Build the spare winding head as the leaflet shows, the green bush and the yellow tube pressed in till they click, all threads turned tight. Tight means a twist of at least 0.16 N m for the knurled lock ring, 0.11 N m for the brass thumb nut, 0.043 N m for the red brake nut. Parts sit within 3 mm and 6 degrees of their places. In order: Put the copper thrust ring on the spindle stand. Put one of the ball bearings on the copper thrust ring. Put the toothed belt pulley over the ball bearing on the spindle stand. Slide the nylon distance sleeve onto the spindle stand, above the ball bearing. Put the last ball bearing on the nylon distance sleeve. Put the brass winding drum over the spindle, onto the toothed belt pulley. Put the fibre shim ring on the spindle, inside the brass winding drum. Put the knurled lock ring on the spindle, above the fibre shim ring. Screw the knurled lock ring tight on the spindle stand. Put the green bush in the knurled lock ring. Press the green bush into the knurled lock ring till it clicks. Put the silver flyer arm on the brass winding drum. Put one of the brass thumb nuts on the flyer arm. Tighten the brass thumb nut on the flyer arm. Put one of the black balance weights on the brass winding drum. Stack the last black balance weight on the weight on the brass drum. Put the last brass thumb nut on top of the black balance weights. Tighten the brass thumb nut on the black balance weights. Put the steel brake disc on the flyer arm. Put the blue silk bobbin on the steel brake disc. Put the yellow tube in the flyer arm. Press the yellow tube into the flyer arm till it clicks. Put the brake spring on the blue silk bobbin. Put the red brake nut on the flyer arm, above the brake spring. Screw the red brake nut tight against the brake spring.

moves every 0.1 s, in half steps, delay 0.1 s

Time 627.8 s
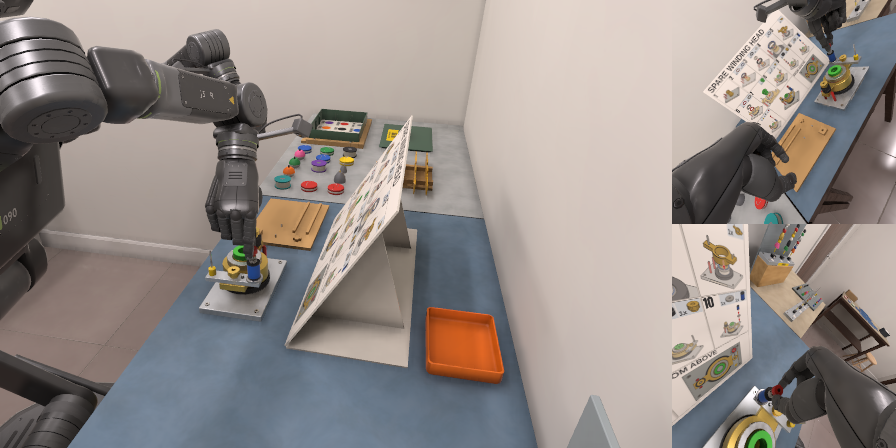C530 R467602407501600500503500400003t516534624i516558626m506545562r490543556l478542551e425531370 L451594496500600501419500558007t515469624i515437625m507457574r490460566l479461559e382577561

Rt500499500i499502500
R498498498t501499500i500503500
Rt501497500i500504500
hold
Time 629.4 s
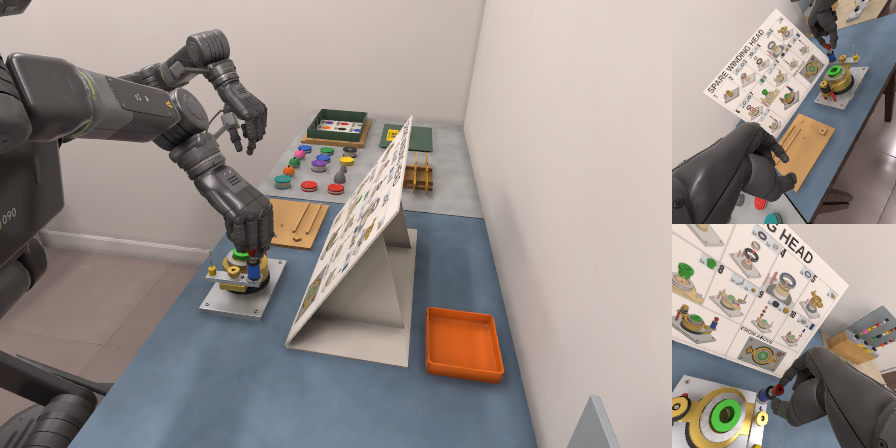C530 R467602407500600500594500466010t515529625i515564626m507543574r490540566l479539560e418528344 L451594496500600501419500558007t515469624i515437625m507457574r490460566l479461559e382577561

R500498498502390500500
R500498498502402500500
R500498498500410500500e489544449
R500498498500418500500
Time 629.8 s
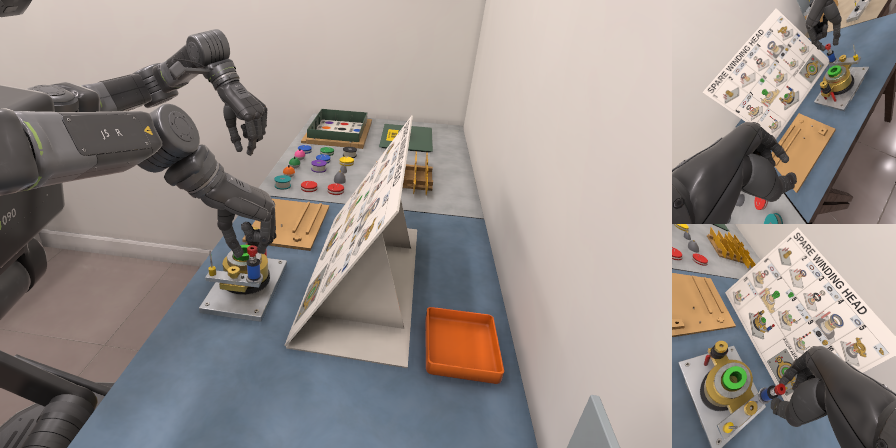C530 R467602407500600500591500541010t515529625i515565626m507543574r490540566l479539560e413538325 L451594496500600501419500558007t515469624i515437625m507457574r490460566l479461559e382577561

R498498500502420500500i500499499
R498500498500418500500
R500498498500414500500
R500498498500410500500
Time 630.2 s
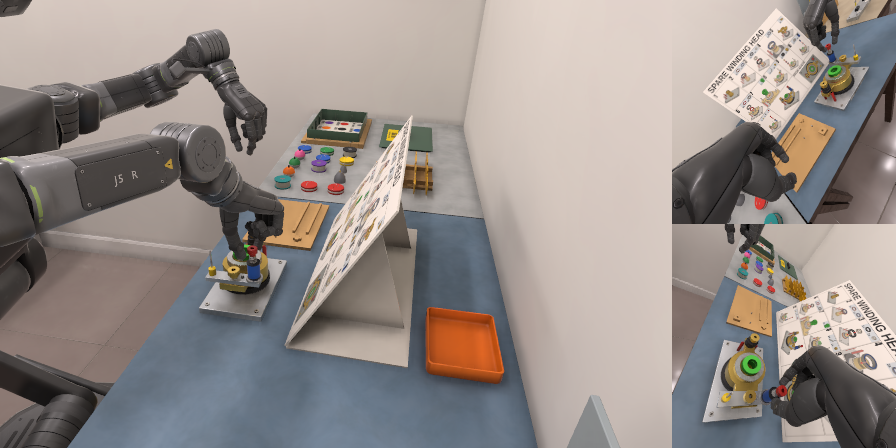C530 R467602407500600500554500584010t515529625i515564625m507543574r490540566l479539560e414548320 L451594496500600501419500558007t515469624i515437625m507457574r490460566l479461559e382577561

R498500498500404500500
R496500499500396500500
R496498501500390500500e554532573
R498498500502386500500
